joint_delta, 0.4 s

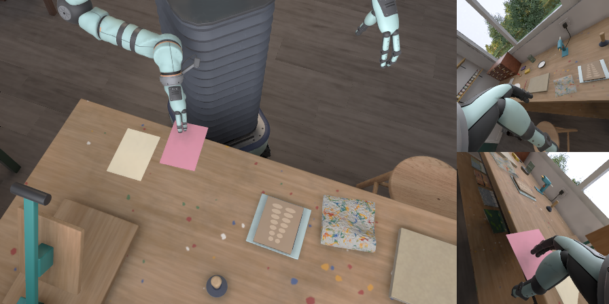R joints -13 36 -35 123 6 -82 89, 287 -238 24, 3 -2 -100, 96 -28 3, 66, tips 13 1 105, 18 77 106, 4 82 105. L joints 80 61 -65 115 89 -96 102, 501 154 355, -1 0 -100, -100 0 1, 81, tips 13 10 103, 18 -89 104, 3 -89 105. Torso joints 328. Camera 888 -377 968, -41 20 -89, 42 91 1

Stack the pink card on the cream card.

R475423464465284480606473t500513500i500488500m500482500 L500500500499500500500500
